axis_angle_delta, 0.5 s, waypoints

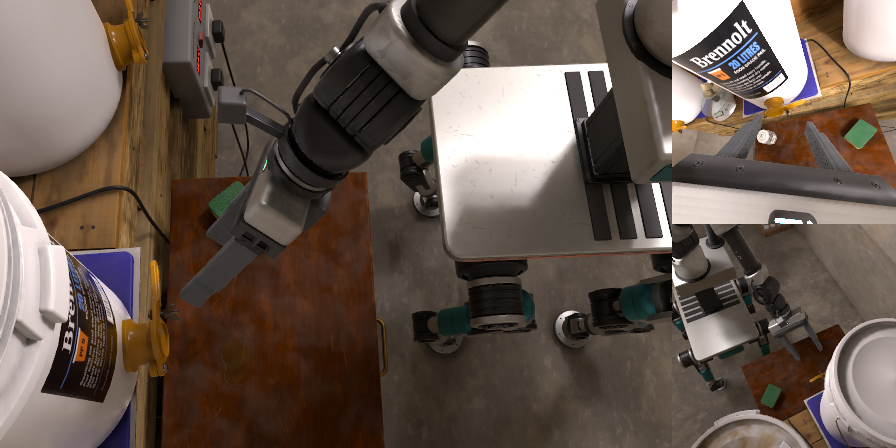R 593 268 345, 61 27 -75, -19 -86 -47, 80. Camera 467 461 1009, -1 -33 -95, -100 4 0

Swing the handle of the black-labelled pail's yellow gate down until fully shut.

position: 5.5 -1.6 -1.9; rotation: 0.81 -0.16 -0.56 10.4
